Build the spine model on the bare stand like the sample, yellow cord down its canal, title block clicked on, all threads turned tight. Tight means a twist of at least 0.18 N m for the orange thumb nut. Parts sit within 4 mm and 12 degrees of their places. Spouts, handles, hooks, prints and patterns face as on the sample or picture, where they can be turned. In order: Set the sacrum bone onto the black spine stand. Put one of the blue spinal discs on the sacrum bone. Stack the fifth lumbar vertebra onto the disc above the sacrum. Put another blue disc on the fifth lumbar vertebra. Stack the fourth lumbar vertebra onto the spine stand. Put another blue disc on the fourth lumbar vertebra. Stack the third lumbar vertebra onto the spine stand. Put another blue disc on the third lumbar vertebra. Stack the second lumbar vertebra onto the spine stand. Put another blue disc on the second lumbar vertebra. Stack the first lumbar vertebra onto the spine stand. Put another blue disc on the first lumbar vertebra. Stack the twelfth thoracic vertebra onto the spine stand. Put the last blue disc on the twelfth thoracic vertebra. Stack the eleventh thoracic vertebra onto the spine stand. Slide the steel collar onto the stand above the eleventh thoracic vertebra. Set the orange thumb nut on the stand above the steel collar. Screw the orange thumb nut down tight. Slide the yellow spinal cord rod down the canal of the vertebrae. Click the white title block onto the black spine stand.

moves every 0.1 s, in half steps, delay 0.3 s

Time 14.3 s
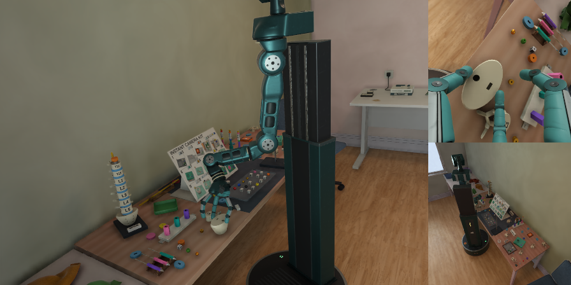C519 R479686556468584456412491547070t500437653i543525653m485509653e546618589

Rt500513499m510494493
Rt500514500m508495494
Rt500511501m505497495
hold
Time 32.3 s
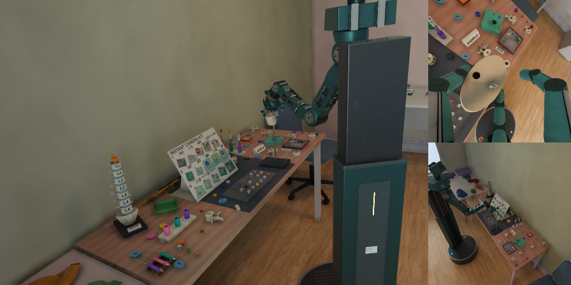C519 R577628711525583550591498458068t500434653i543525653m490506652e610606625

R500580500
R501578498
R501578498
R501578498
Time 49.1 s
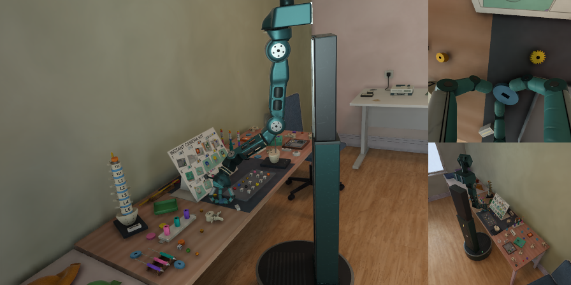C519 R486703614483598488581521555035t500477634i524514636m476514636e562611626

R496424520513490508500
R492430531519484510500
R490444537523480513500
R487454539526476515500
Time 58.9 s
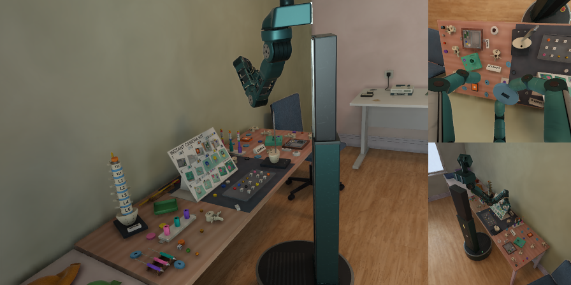C519 R557599741517598511416520450052t500453645i524514636m476514636e549589679

hold
R502500500
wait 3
B498500503
B490500511
B477499525
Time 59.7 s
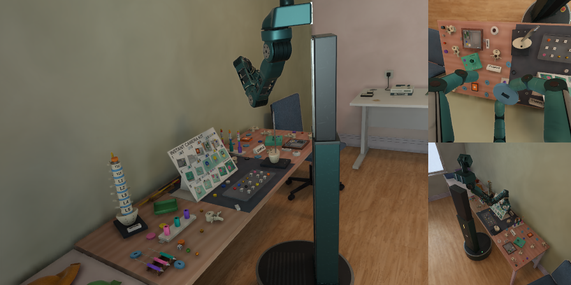C519 R557599742517598511416520450053t500450646i524514636m476514636e550589679

R504498497 B464499541
R509496495 B453498553
R509496496 B445497562
B438496570
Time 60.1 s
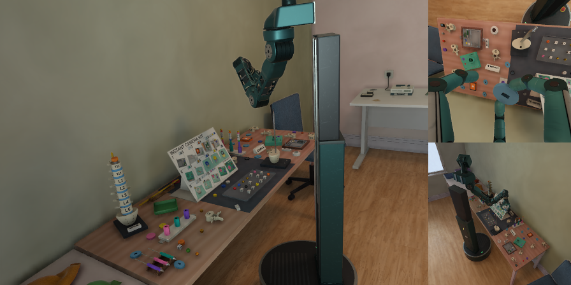C519 R556600739517598511418520446053t500450646i524514636m476514636e552589677

B434495574
B432495575
B435496572
B438496567
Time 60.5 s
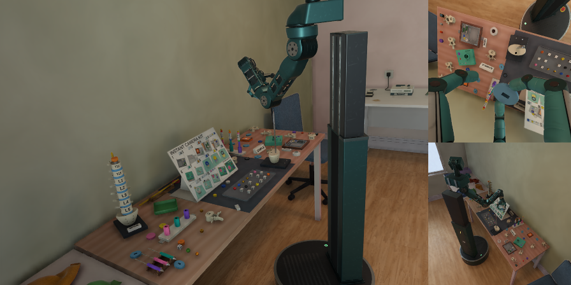C519 R559599728514598514429520432053t500450646i524514636m476514636e564589667

B445497561
B454497551
B466498538
R493502500 B478499524
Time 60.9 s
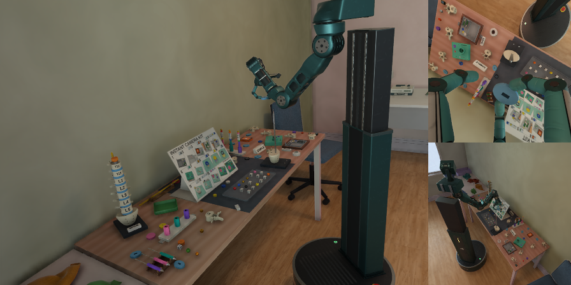C519 R565599717510598517445520419053t500450646i524514636m476514636e582589658

R493502500
R494502501
hold
hold
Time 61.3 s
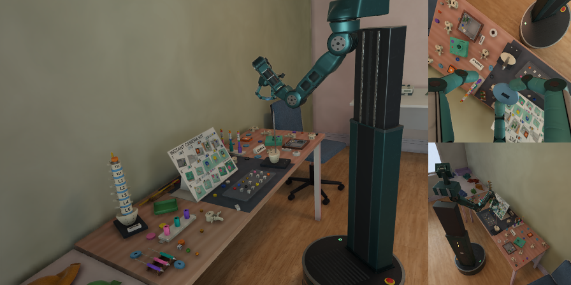C519 R569599712509598518453520414053t500450646i524514636m476514636e593589655

hold
hold
R524522511 B500500500
R538546519
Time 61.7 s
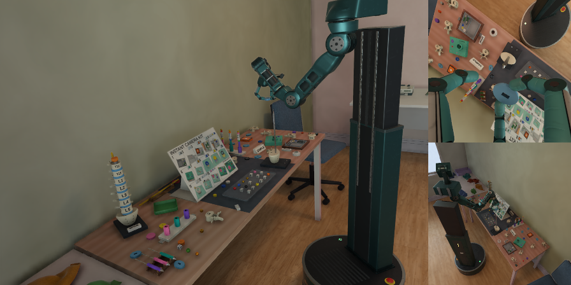C519 R568599712509598518453520414053t500450646i524514636m476514636e594589655

R539556518497502500500
R526546512
R515538507
R506528502
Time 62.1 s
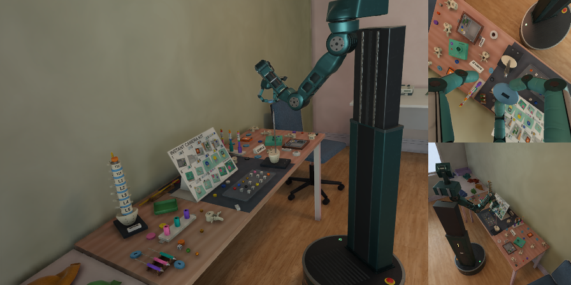C519 R573605715509598518453520414053t500450646i524514636m476514636e597592655

R502520501
R500514500
R500510500
R500508500
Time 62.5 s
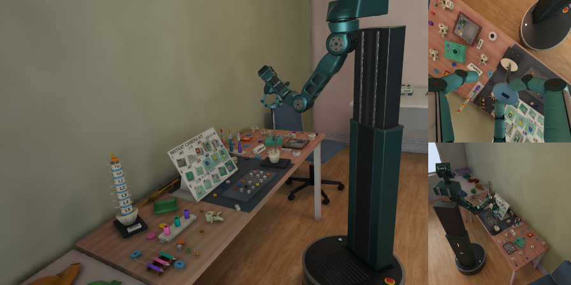C519 R576612716509598517452519414053t500450646i524514636m476514636e602595653

R500506500
R500506500
hold
hold
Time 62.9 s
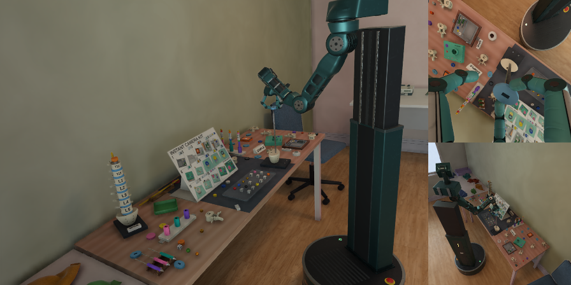C519 R576615716509598517452519414053t500450646i524514636m476514636e603596652

hold
R498514499
R498524496500500497500
R501528496
R501520498
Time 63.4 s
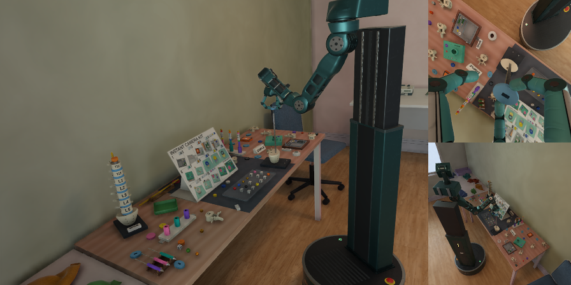C519 R576615716509598517452519414053t500450646i524514636m477514636e603596652

R500510500
R500504500
R501502498
R501504498
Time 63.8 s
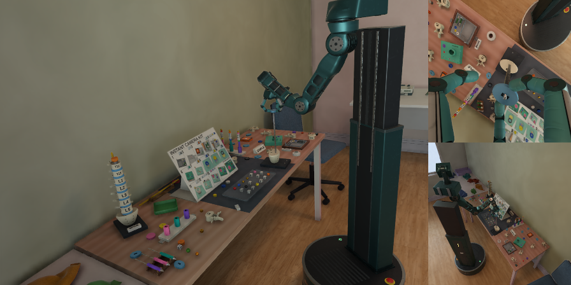C519 R576620716510598516453519414053t500450646i523513636m476514636e604597651

R500504500
R499504502
R500502500
R504502498
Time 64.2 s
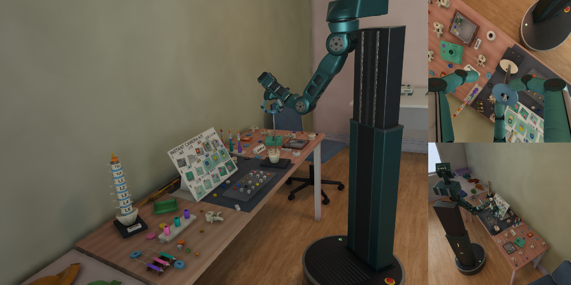C519 R576621716510598517453519414053t500450646i523513636m476514636e604598651

R501502498
R499504502
hold
R501502498
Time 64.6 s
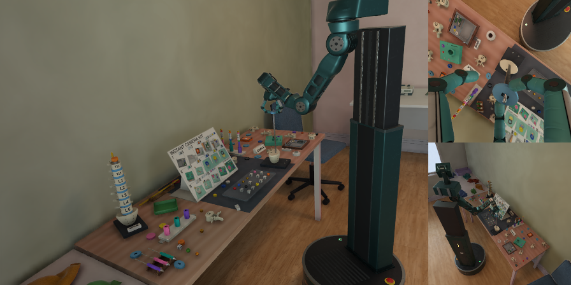C519 R576621716510598516452519414053t500450646i523513636m476514636e604598650

hold
hold
hold
R501506498492500501500
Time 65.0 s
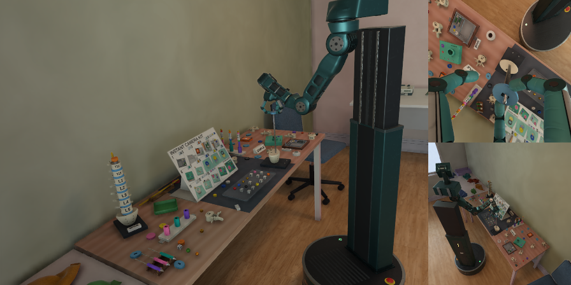C519 R576622716510598516453519414053t500450646i523513636m476514636e604598650

R501512498483500502500
R503516500478500506500
R503518500477500510500
R503518500476500515500
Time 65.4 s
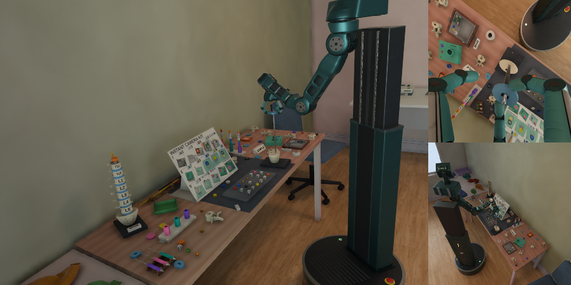C519 R575623716510598515453517414053t500450646i523513636m476514636e604598651

R503518500476500515500
R501518498476502515500
R501520498476502512500
R501520498475500513500
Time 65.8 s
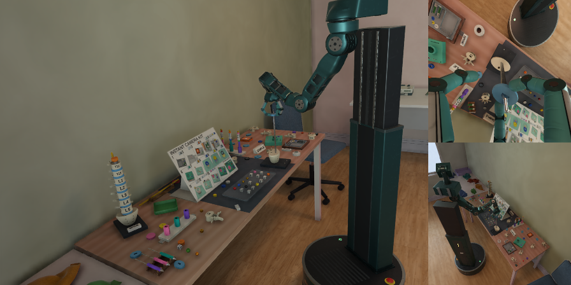C519 R575626715503600498452500412053t500450646i523513636m476514636e605596656

R501518498476500515500t500497503
R503518500476502515500
R503518500477502513500t500497502m504498498
R501518498476500512500t500495502
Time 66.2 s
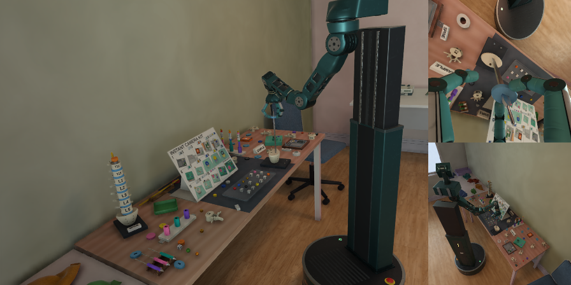C519 R575630715494598481452480414053t500450646i523513636m476514636e607594661

R501520498477500513500t500494502
R501528498480502513500t500494502
R501538498483502509500
R501554498491500506500
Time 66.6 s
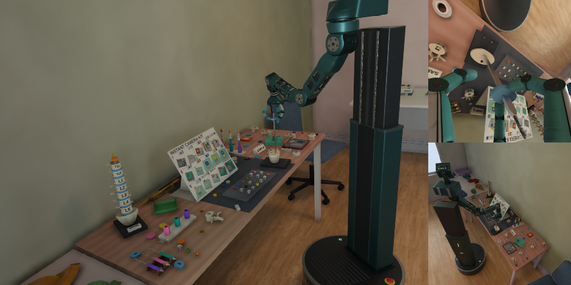C519 R575634714485592465454462420056t500446649i523513635m476514636e609591666

R500570500
R501580498
R501578498
R502568501
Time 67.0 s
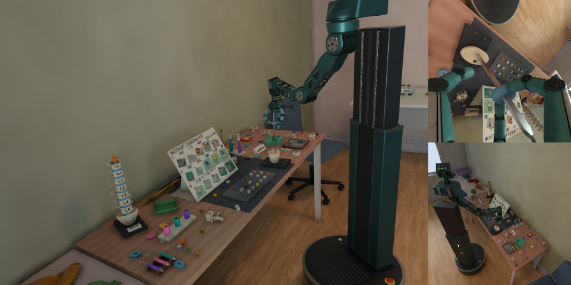C519 R575641714478586454457449425060t500440651i523513635m475514636e611589669

R502554501
R501532498
R501512498
hold
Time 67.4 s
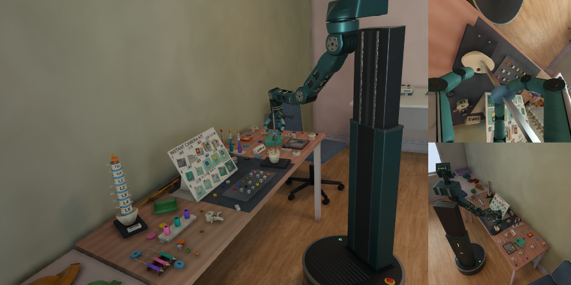C519 R575656714478586454457449426060t500440651i522513635m475514636e611589669

R501500498500500500500
hold
R500502500
R500510500e500508500
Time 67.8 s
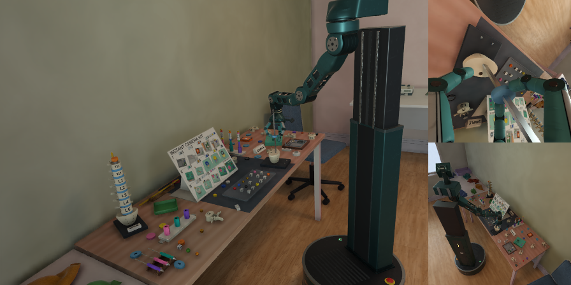C519 R575660714478586454457449425060t500440651i522513635m475514636e610589670

R501522498e501524498
R501538498e501538498
R501550498e500542503
R502554501e500542503
R502550501e499544502
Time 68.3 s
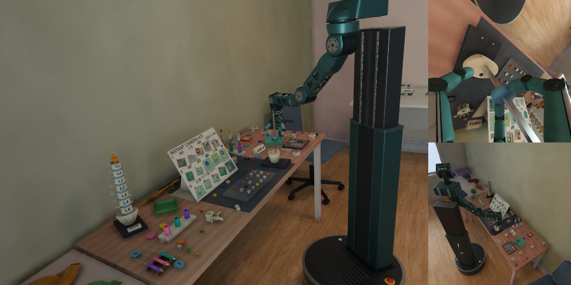C519 R575663714478586454457449425060t500440651i522513635m475514636e610591670

R501544498e501546498
R501540498e501544498
R501540498e501542498
R500540500t500500501e500542500
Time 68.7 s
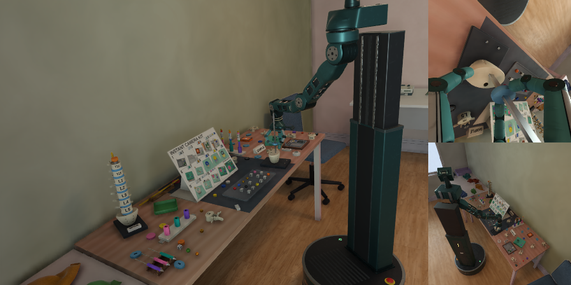C519 R575674714478586454457449426060t500440651i522513635m475514636e610599670

R500538500t500499501e501544498
R500528500t500498501e502546497
Rt500497500m504498498
R501502498t500497500
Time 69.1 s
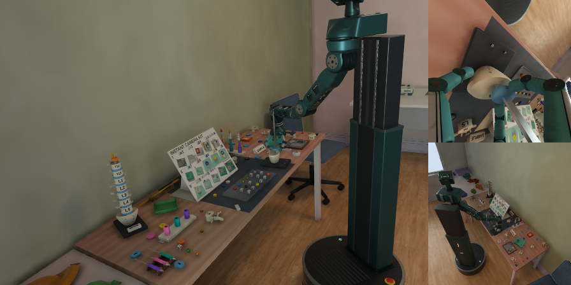C519 R575682714478586454457449425060t500439651i522513635m475514636e610608670

hold
hold
hold
Rt500499500i498499499m503498499
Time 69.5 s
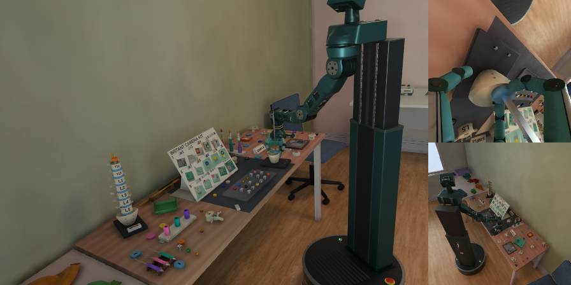C519 R575685714478586454457449425062t500436652i522513636m475514636e610614670

Ri499500500m501499500
R500498500i501500500m499500500
R500496500t500499500i501501500
R500492500t500498500i502501500m499501500
R501488498t500497500i503501500m498501500
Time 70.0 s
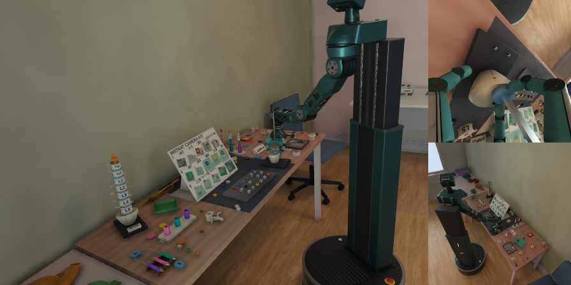C519 R575685714478586454457449425063t500435652i522513635m475514636e610614670

R501478498t500493501i507504505m493504508
R500468500t500488501i515509517m485509516
R499448502t500490501i517510514m484509512
R500436500t500491500i521512510m480511508
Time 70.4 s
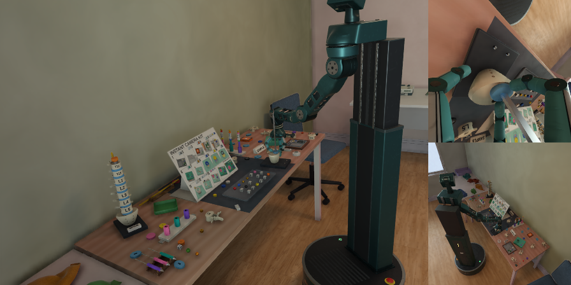C519 R575684714478586454457449425067t500433652i524514636m473515636e610614669

R500452500t500496499i518510503m484509502
hold
Rt500502500m495503500
Rt500504500
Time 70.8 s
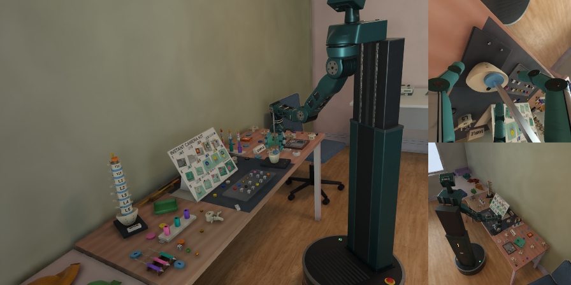C519 R575674714478586454457450425104t500420653i543525651m455526651e611615668

R500500500t500504500
Rt500504500
Rt500504500
Rt500504500
Rt500504500
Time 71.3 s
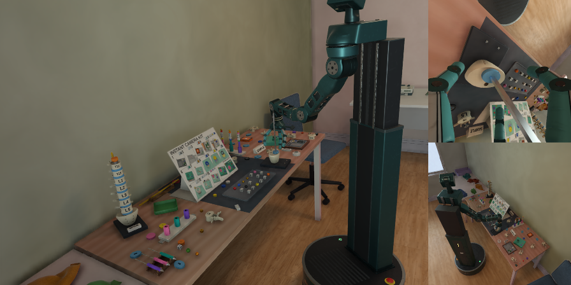C519 R575672714478586454457449425121t500423653i555532653m444532652e611615669

Rt500504500
Rt500504500i499500500m501499500
R497490520504500501500t500508500i495497500m506497500
R494474551511500506500t500513500i490494500m510494500
R491464581517504511500t500512500i490494500m510494500
R489466597520506513500t500509500i490494500m510494500
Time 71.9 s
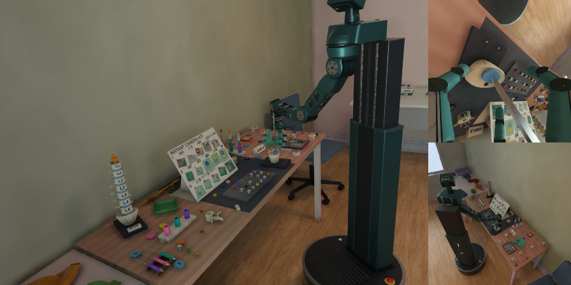C519 R575672714478586454457449425115t500431653i555532653m444532652e611615669

R486452587516512515500t500506500i496498500m509495500
R483432562510522520500t500505500i496498500m504497500
R479416537502528524500t500507500i496498500m503498500
R477412520498528526500t500504500
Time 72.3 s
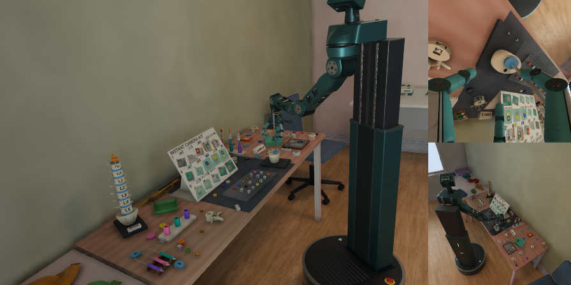C519 R573666728472589463458454421090t500444653i545526653m455526652e610608676

R477410513496528525500t500502499i495497499m506496499
R479412514496530525500i499500500m501500500
R478412516493530525500t500501500i499499500m501500500
R477412513493528525500t500506500i495497500m504498500
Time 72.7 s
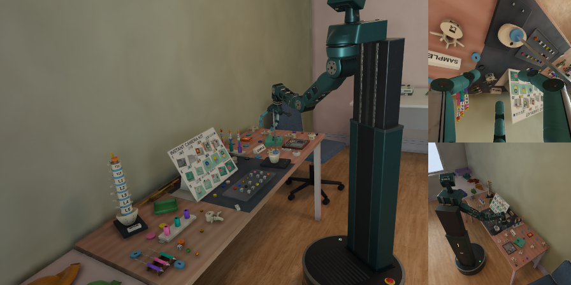C519 R567648738450583474452449429077t500451653i540523653m461523652e612604681

R477412513495528526500t500503500i501500500m499501500
R477412513495528526500t500502500
R477412513495528526500
R477412513493528525500i501501500
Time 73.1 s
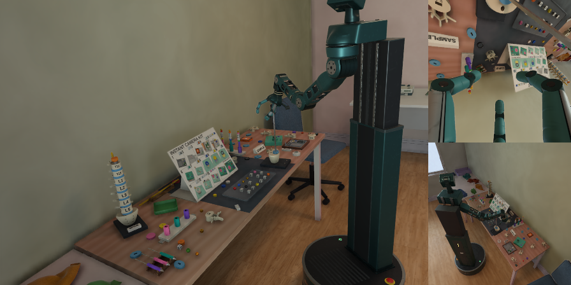C519 R562629742432572484448437442070t500454652i536521652m464521652e614602683

R477414513493528525500
R477412513495530526500
R476412512495530526500
R476414512493528525500
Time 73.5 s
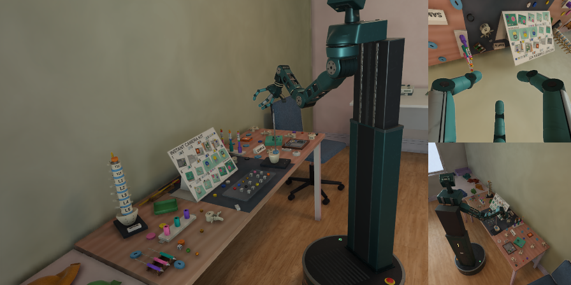C519 R557610745418557497450426455073t500455652i539522652m462522652e614599685

R477428510492528524500
R478444506487528523500
R478476499481524521500
R482504494477522517500
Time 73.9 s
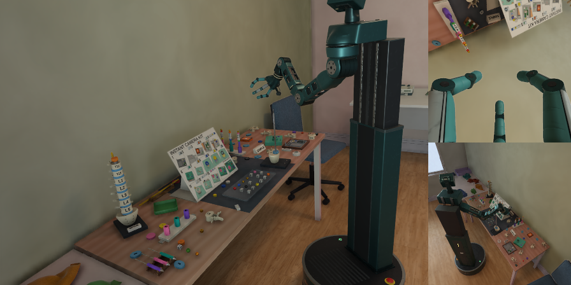C519 R552592748410542514456416468073t500455652i539522652m461522652e613596687

R483526489472520517500
R483532489471520515500
R486536489470520513500
R486536489469520511500
